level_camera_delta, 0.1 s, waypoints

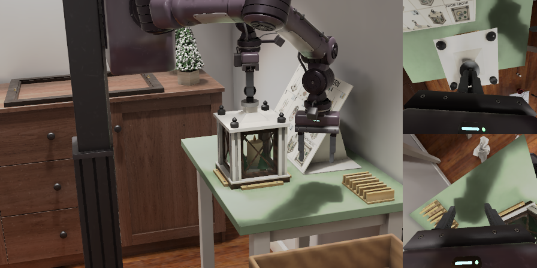R 282 548 1450, 0 100 0, -97 0 25, 66. L 126 419 1666, 0 100 0, -3 0 -100, 7. Base. Camera 682, -1 31 95, 100 4 0

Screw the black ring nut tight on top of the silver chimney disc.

R499500500500500499500 L500499500500500500494 B501499500
